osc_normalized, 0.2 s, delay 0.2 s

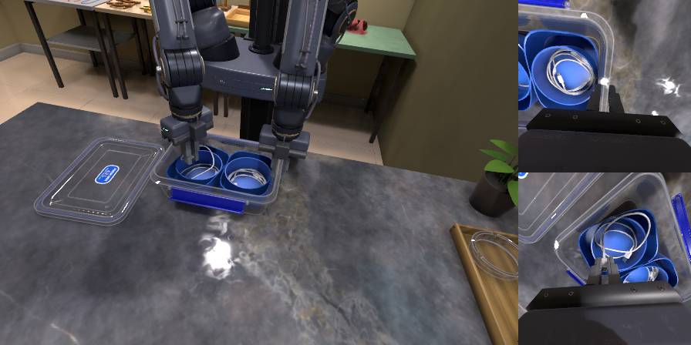R 470 -71 104, 0 0 -100, -87 49 0, 10. L 436 145 80, 0 -1 -100, -1 100 -1, 14. Base. Camera 982 162 560, -74 -9 -67, -19 98 8

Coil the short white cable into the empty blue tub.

[-0.032, 0.034, -0.045, 0.012, 0.002, 0.632, 1.00, 0.000, 0.000, 0.000, 0.000, 0.000, 0.000, 1.00, 0.000, 0.000, 0.000]
